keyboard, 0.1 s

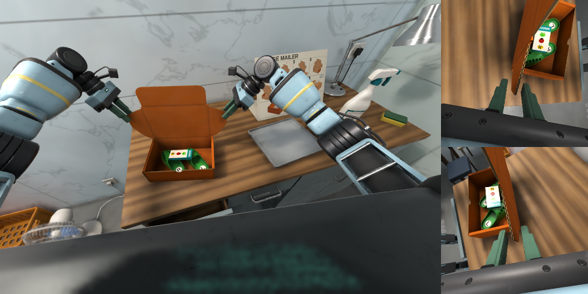R 19 365 482, -64 77 -8, -6 5 100, 25. L -359 363 460, 43 90 -1, 6 -4 -100, 25. Base. Head -8 50. Camera 573, 0 77 64, 100 0 0

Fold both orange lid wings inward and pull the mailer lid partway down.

R> a1 f1 s1 L> f2 w1
